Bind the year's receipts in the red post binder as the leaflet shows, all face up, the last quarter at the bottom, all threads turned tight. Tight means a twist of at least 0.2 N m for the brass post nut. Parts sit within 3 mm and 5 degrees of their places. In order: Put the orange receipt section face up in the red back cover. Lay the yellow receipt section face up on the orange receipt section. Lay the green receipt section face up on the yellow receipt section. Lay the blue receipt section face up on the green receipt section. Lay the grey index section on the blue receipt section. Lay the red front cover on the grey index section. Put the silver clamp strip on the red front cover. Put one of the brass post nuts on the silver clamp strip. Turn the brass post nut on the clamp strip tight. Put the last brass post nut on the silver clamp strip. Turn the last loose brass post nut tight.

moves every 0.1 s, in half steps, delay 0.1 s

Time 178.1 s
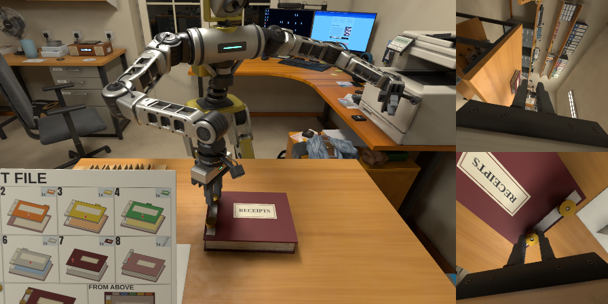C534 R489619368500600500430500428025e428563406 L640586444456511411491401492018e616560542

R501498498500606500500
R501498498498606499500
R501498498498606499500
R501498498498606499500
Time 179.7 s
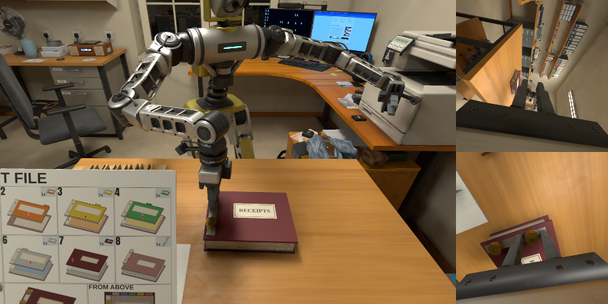C534 R490619368500600500507500600036e429569407 L640586444456511411491401492018e616560542

R498502499500410500500
R500500500500398500500
R500500500500394500500
R500500500500394500500
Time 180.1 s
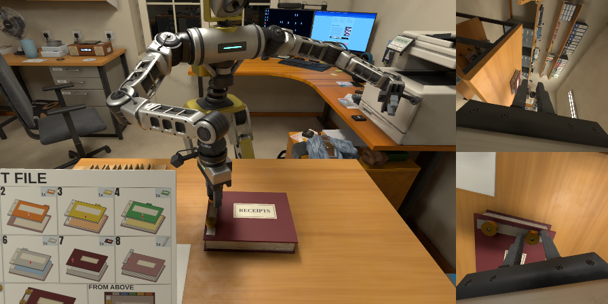C534 R490619368500600500440500580036e429568407 L640586444456511411491401492018e616560542

R500500500500394500500
R500500500500394500500
R500500500498394499500
R500500500498394499500
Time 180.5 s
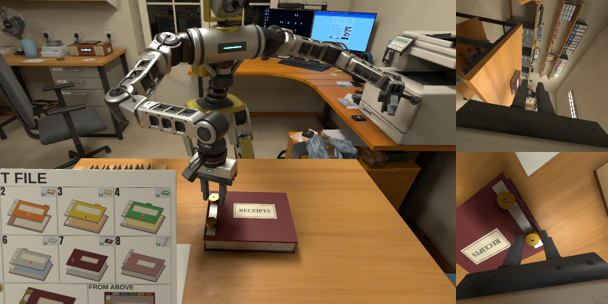C534 R490619368500600500401500515036e428566406 L640586444456511411491401492018e616560542

R500500500500394500500
R500500500500394500500
R500500500500396500500
R500500500500396500500
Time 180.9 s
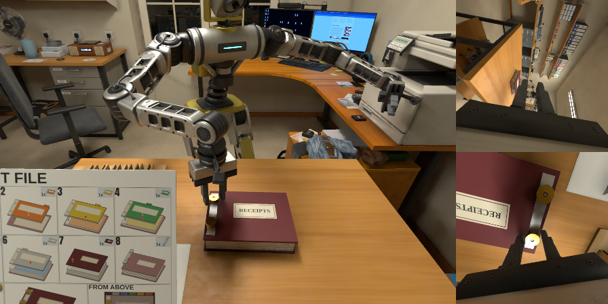C534 R490619368501600500419500441036e428564406 L640586444456511411491401492018e616560542

R500500500500394500500
R500500500500394500500
R499500502500394500500
R500500500500394500500
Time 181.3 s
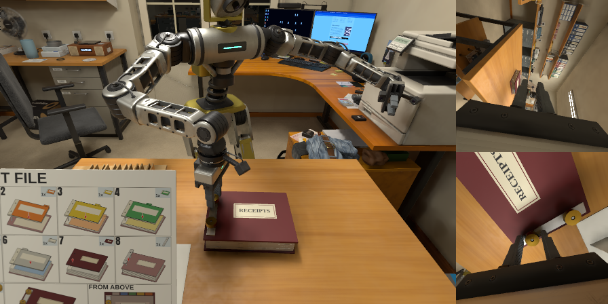C534 R490620368500600500484500401036e428562405 L640586444456511411491401492018e616560542

R500500500500394500500
R500500500500394500500
R500500500500394500500
R500500500500394500500
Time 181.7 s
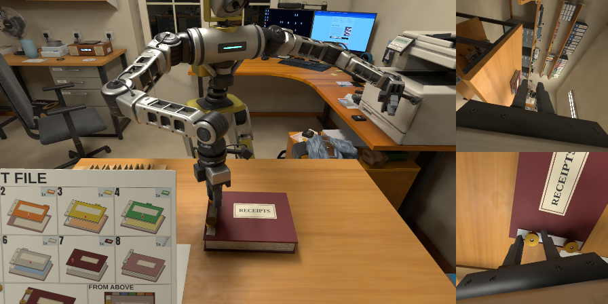C534 R490619368500600500558500419036e428561405 L640586444456511411491401492018e616560542

R500500500500396500500
R500498500500396500500
R500500500500394500500
R500500500500394500500
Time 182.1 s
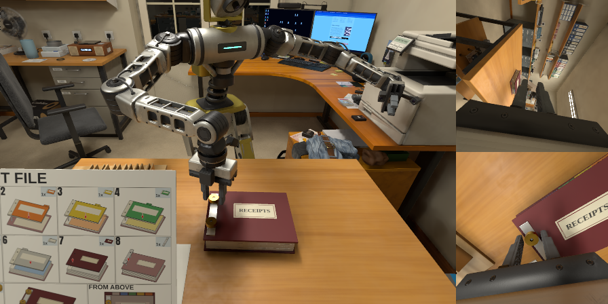C534 R490619368500600500598500482036e428560405 L640586444456511411491401492018e616560542

R500500500500394500500
R500500500500394500500
R500500500500398500500
R500500500500422500500
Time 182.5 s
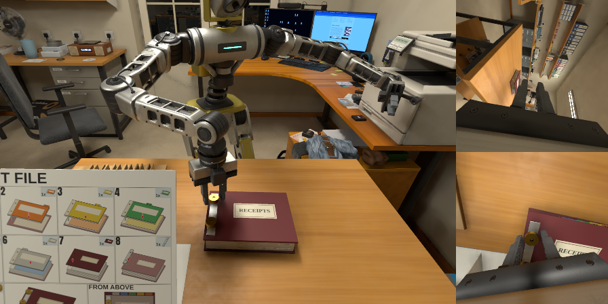C534 R489619368500600500583500556036e428559404 L640586444456511411491401492018e616560542

R500500500500450500500
R500500500500476500500
hold
hold
